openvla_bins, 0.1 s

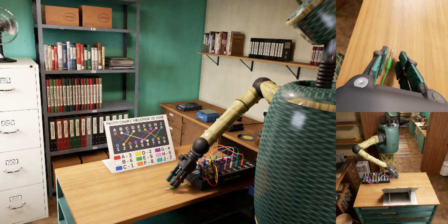R 27 356 1422, -62 78 -4, -39 -26 88, 31. Camera 1575, 5 -96 -26

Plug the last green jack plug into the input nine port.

128 130 128 128 128 128 70
